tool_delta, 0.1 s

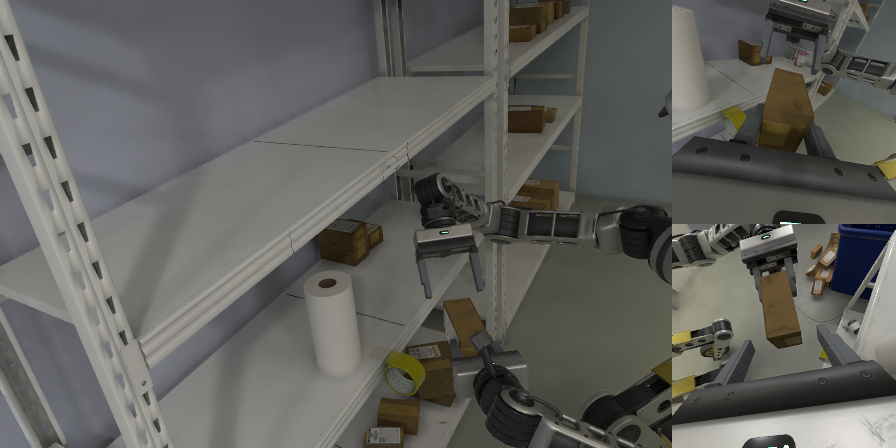R 151 592 865, 4 68 -73, -100 0 -5, 87. L 159 635 749, -5 18 98, 100 1 5, 51. Camera 1360, -6 44 90, 99 13 0

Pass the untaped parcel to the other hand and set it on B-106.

R500500506500500500500 L500500500500500500495
